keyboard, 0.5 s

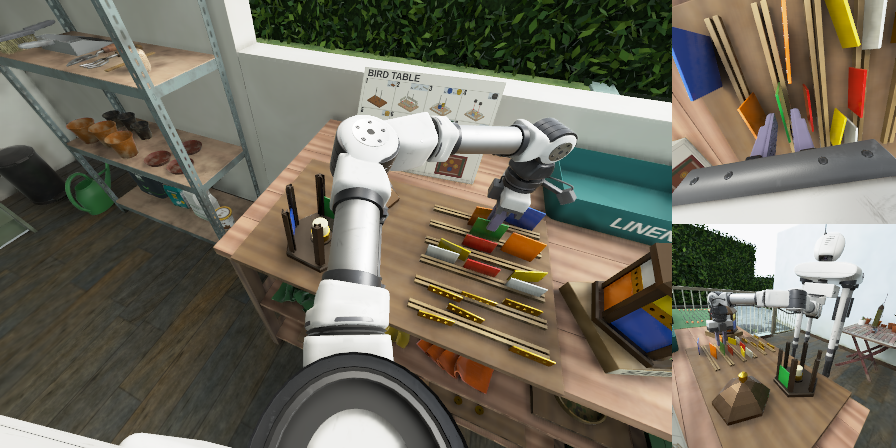R 388 492 438, 0 100 0, -40 0 -91, 20. Base. Camera 577, 0 75 66, 100 0 0

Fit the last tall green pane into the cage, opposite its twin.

> f1 x20
